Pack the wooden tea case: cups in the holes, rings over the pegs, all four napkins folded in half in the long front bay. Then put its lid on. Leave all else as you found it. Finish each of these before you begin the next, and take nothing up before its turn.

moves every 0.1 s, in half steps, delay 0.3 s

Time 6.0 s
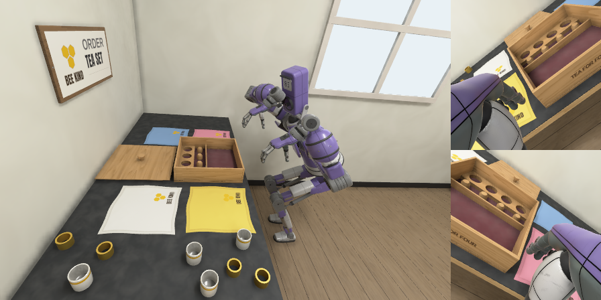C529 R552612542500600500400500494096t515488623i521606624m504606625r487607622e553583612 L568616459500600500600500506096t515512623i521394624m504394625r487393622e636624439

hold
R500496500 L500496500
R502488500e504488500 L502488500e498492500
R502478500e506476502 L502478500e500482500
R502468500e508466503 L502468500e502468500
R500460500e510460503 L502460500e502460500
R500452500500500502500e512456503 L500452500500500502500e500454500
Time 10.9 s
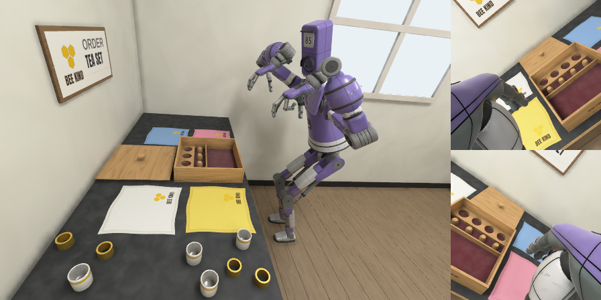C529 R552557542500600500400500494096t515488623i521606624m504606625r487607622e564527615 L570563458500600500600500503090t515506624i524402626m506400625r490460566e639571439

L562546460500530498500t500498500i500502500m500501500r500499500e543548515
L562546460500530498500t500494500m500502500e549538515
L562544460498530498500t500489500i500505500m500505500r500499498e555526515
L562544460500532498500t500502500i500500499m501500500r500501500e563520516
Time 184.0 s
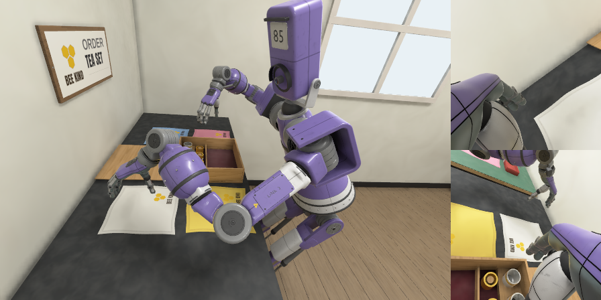C529 R489586489500600500453500412096t515491624i521602625m504604625r488604622e548569556 L436614384500600500600500509094t515507624i521398625m504397625r488396622e514599346

R446518439500524500500t500513501i500494501m500497500r500494500 L498528502i500504500m500505500r500504500
R444522437500526502500t500503500i500497500m500496500r500497500 L498528502t500495500i500501500m500501500r500504500
R444526437500526502500t500510500i500495500m500497500 L500528502t500491500i500504500m500502500
R444530439500526502500t500498499i500503499m500499500 L500528502t499500500i500502500m500502500
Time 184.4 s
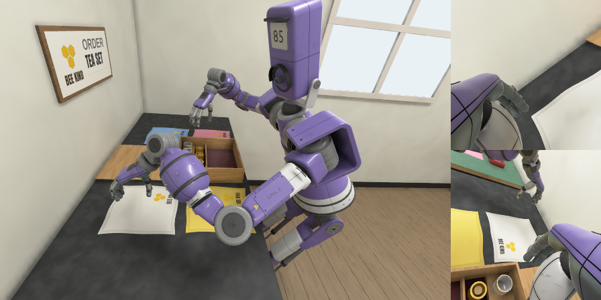C529 R480589479501600500442500418075t515502624i521592626m504593625r488591622e534578550 L436618385500600500600500509071t515496624i521410626m504410625r488408622e515601346

R444532441500526502500t500500499i500501500m500499500 L498528502t500502500
R444534443500526502500t500496500i500499500m500498500 L500530500
R442540443500528502500i500498500 L500530500
R442544445498528502500 L500528500t500501500
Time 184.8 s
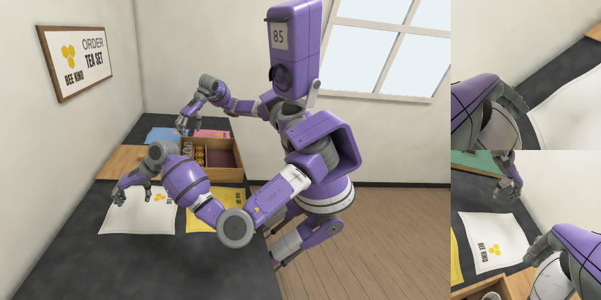C529 R468595466501600500427501431065t515509624i521589626m504590625r488588622e518586538 L436624385500600500600500509063t515490624i521413626m504412625r488412622e517604346

R445546447498528500500 L500528502
R445548449500528500500 L500528500
R445548453500530502500 L500528500
R445552453500530502500 L500530500
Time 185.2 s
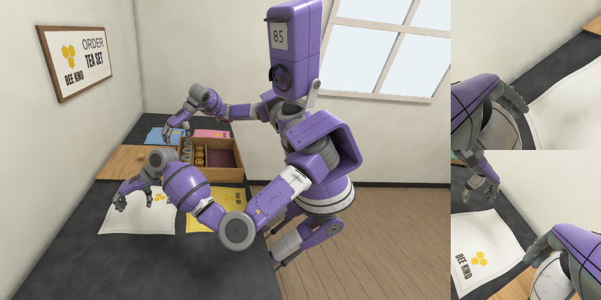C529 R456603453500600500415500448066t515506625i521587626m504588625r488588622e507591526 L436631385500600500600500509065t515493624i521413626m504412625r488412622e518607346

R447554457500530502500 L500528500
R449560459500528502500 L500528500
R451566461498528500500 L500530500
R458572467498526500500 L500528500
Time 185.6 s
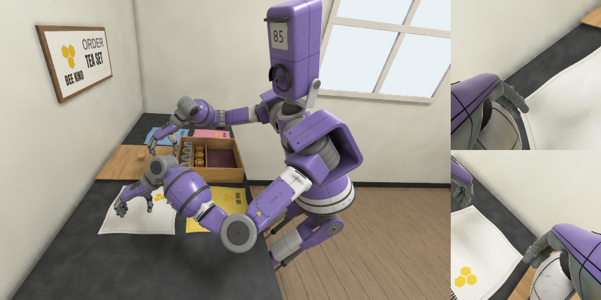C529 R444614442501600500405501467066t515506625i521587626m504588625r488588622e501596512 L436637385500600500600500509066t515493624i521413626m504412625r488412622e520609347

R466578474500520502500 L500528500
R477582483500514502500 L500528500
R490582495e513526489 L500526500
R496578502 L500524502
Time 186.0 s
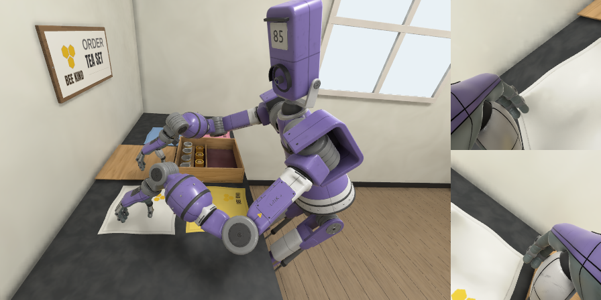C529 R434628433500600500401500487066t515506625i521587626m504588625r488588622e498600499 L436643385500600500600500509066t515493624i521413626m504412625r488412622e522611347

R500564504 L502520502
R502552502 L502516500
R500536500 L500510498
R500524500 L500506500
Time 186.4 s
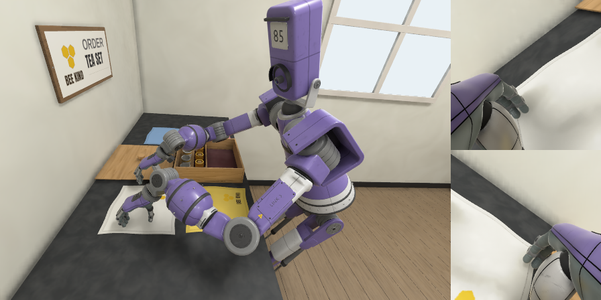C529 R431644432500600500400500491066t515506625i521587626m504588625r488588622e500606495 L436649385500600500600500509066t515493624i521413626m504412625r488412622e523613348

hold
hold
L500500500
hold
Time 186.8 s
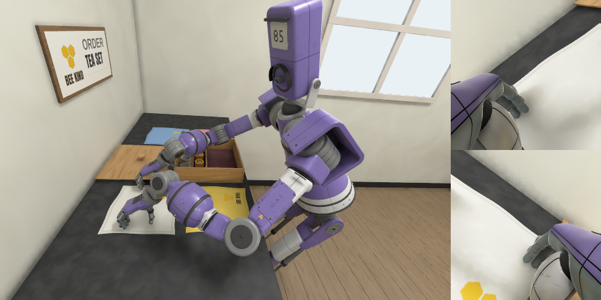C529 R432651432500600500400500491066t515506625i521587626m504588625r488588622e503609494 L436651385500600500600500509066t515493624i521413626m504412625r488412622e524614348

R500502502 L500502500
R500504500 L500504500
R500506500 L500506500
R502508500 L500508500
R500508500 L500508500
R500508500 L500508500
